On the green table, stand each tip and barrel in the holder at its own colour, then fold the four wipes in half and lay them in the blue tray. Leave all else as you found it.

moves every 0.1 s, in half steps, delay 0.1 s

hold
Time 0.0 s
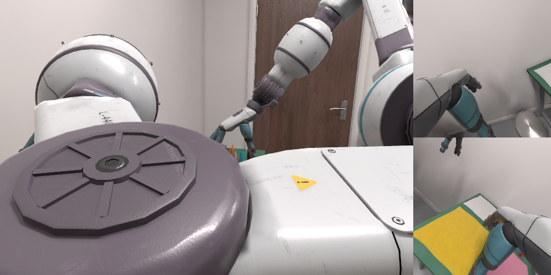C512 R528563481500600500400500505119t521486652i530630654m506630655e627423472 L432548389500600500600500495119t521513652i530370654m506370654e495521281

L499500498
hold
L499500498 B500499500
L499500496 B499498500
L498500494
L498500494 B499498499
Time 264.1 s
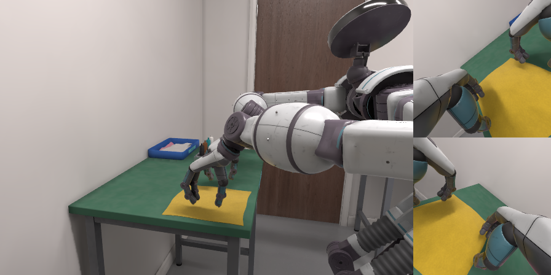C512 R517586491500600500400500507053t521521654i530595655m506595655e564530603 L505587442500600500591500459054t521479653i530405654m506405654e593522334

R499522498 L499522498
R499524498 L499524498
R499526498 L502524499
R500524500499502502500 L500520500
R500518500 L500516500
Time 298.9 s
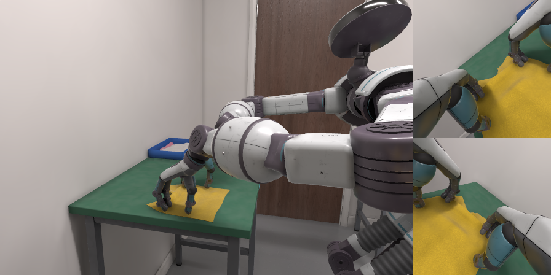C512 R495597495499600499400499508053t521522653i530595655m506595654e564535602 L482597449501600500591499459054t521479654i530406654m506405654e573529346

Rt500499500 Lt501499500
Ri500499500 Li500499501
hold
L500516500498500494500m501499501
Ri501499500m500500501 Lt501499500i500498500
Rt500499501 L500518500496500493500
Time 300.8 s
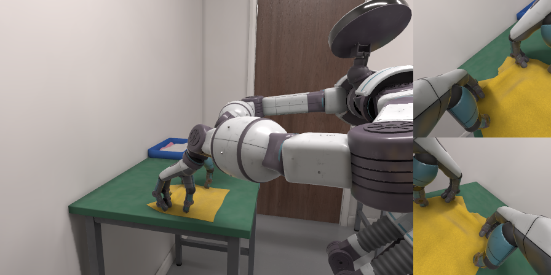C512 R495597495499600499400499508048t521522654i530588655m506594655e564535601 L481597450501600500591499459044t521473653i530408655m505408654e573529346

Rt500503500i500498500 Lt500497500i500502499
Rt500511499i500493498m500497499 Lt500497500
Rt501519497i500488497m500494499 Lt500497500i500502499
Rt502526494i500483495m500491498 Lt500497500i500501500
Rt502525494i500488496m500492498 Lt500497500i500499500
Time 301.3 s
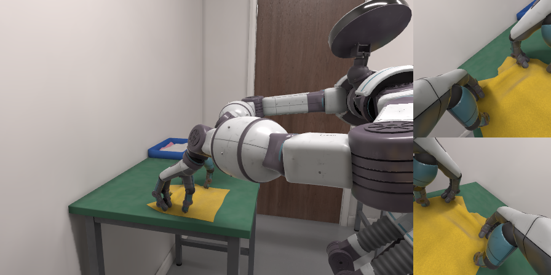C512 R495597495499600499400499508043t521525653i530584654m506593654e564535602 L482597449502600500591499459042t521469653i530407654m505407654e573529346

Rt501516496i500491498m500492499 Lt500497500m500500501
Rm500493499 Lt500497500
Ri500496500m500493500 Lt500497500
Rt500505499i500494499m500493499 Lt500497500
Rt501506499i500494499m500493500 Lt500497500
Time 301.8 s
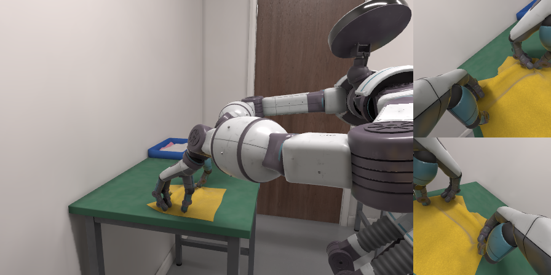C512 R495597495499600500400499508005t523551648i530568651m506583653e564535602 L482597449502600500591498459039t522466653i530407654m506406654e573529346

Rt501507498i500493498m500493499
Rt501507498i499494498m500494499 Lt500496500
Ri499492498m500494499 Lt500496500
Rt501508498 Lt500495499
Ri500491497m501495499 Lt500494499
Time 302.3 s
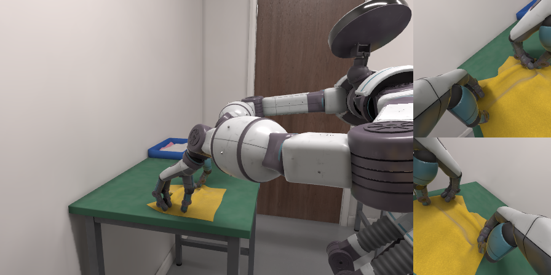C512 R495597495499600500400499508000t522552649i529566652m506577652e564535602 L482597449502600499591498459038t522465654i530406654m506406654e573529346

Rt502510497i500490497m501494499 Li500502500m500501500
Lt501488496i500508499m500504499
Rt502511496i499490496m500494499 Lt502481494i500513498m500507499
Rt502512496i499489496 Lt502481493i500515498m500507499
Rm500498500 Lt501488496
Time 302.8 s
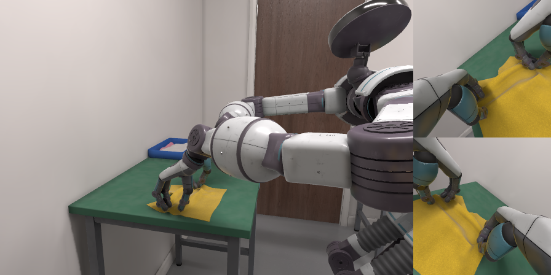C512 R495597495499600499400499508000t521552649i530565653m506571652e564535602 L481597450502600500591498459023t523451650i530408654m506409653e573529346

Rt503512496i500488496 Li499514498m500504499
Rt503513496m500498500 Lt500498500i499512498
Ri500487495m500498500 Lt500498500i500512498m500503500
R499508498t503514495m500498500 Lt500498500i500511498m500503500
Ri499486495m500498500 Lt500497500i500512498m500503500
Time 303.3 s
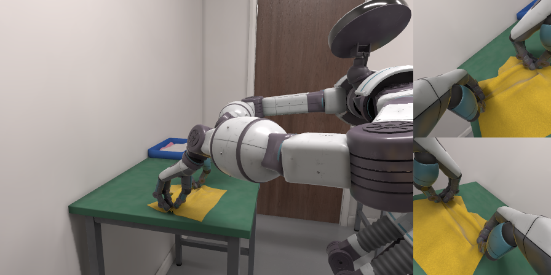C512 R495597495499600499400499508000t520553650i530564654m506569652e564535602 L481597450502600500591498459004t524439646i529414653m506415652e573529347

Rt503515495 Lm500503500
Rm500498499 Lt500497500i500511498m500503500
Rt504516494i499486494 Lt500497499i500512497
Ri499485494m500498500 Lt500497499m500503500
Rm500498500 Lt500496499i500513497
hold
Rt504517494 Lm500503499
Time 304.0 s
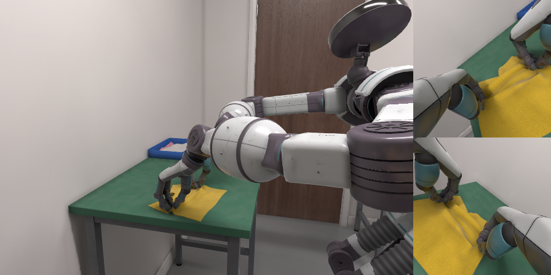C512 R495597495499600499400499508000t520553651i529563654m506566652e564535602 L482597449502600500591498459000t524436647i530418654m506421653e573529347

Lt500495498i500513497
hold
Rt504518493i499484493m500498499 Li500514497
hold
Lm501503499
Li499514496
hold
Lt499494497
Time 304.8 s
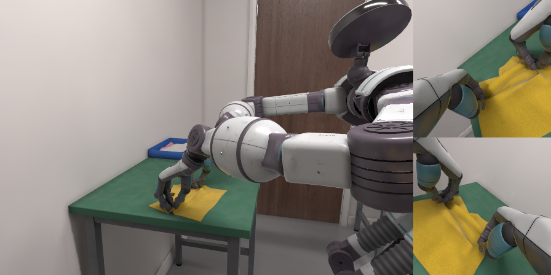C512 R495597494499600499400499508000t518552651i526563654m506565652e564535601 L482597449502600500591498459000t525436647i530418654m506422653e573529346

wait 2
R499506502501500498500 L503516497
R499504502 L503512497
R499500502 L503508497
R499496502 L503506497498502499500e497492503
R498494501501500498500 L502502499
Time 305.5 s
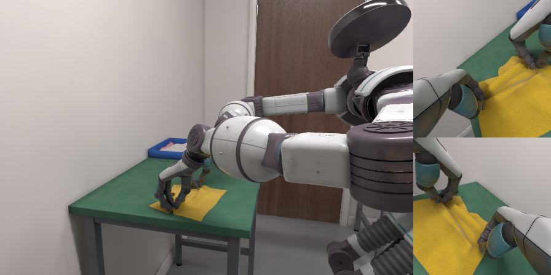C512 R495597495500600499400500508000t518552651i526564654m506565651e564535602 L482597449503600499591497459000t524436647i530419654m506422653e573529346

R498492501 L502498499500500500500
R500492500502500499500 L500496500500500500500t500493497
R500490500 L500492500
R499490498 L500490500m500502499
R500490500e498486499 L500488500t501494498
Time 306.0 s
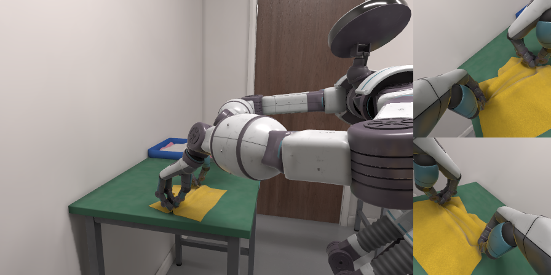C512 R495594495501600500400501508000t518552651i526564654m506565651e564534601 L482596449502600499591497458000t522436647i529425653m506424652e573528346

R500486500 L500486500m500501500
R500482500 L500484500
R500482500t505512496i504490496m500500501 L500482500t500515506i500496502m499496503
R500482500t504504499i504495498m500503502 L498480501t500511506i500500502m499499503
R500482500t503497500i503500499m500504502 L498482501t500511505i500501501m500501502
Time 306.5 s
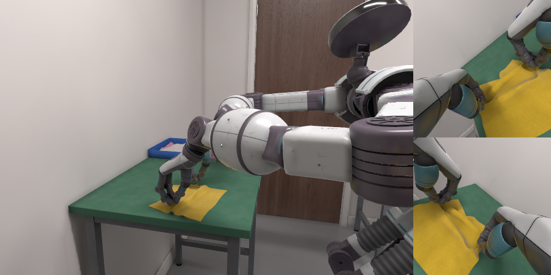C512 R495590495501600500400500508000t519553651i529564655m506566652e563531601 L482591449502600499591497458000t521441650i530422654m506423653e573527346

R500484500i501500500 L500486500i500505500m500504500
R500486500t501497500 L500488500i500506500m500506500
Ri500499500 L500494500m500505500
Rt502508497i499493497m500498499 L500498500501500502500i500506500m500505500
Rt501495501i500501500m500500501 Li500506500m500505500
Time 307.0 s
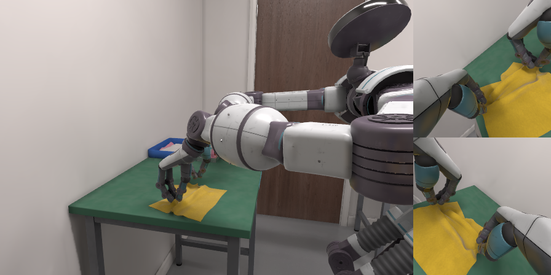C512 R495586495501600500400501508000t520549651i531564655m506569654e563529601 L482588449502600499591497458000t521448653i530428655m506429655e573526346

Rt501498502m500497501 Li500506500m500505500
Rt501492502i500511502m500504501 Lt500505500i500500499m500501500
Rt500492501i500513501m500507500 Lt500508500i500495500m500495500
R500502500t500490500i500513500m500511500 L499502502t500510500i500489501m500491500
R499504498t500489500i500511499m500512500 L499502504t500511500i500489500m500489500
